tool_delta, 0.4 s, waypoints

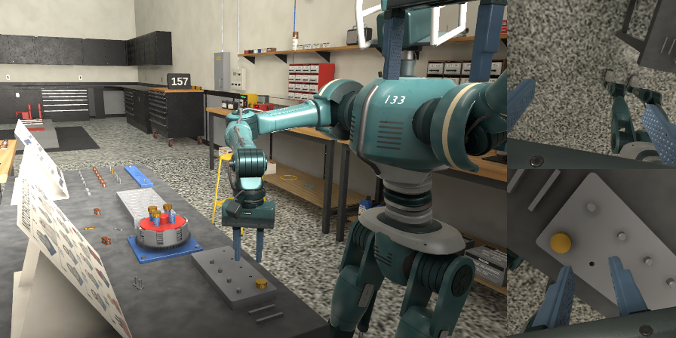R -7 391 813, 0 100 0, -99 0 11, 36. L 206 -6 477, 0 100 0, -46 0 89, 110. Base. Camera 1355, 0 23 97, 100 -1 0

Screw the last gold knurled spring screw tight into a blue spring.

R523468523500500462500 L500500500 B500500500
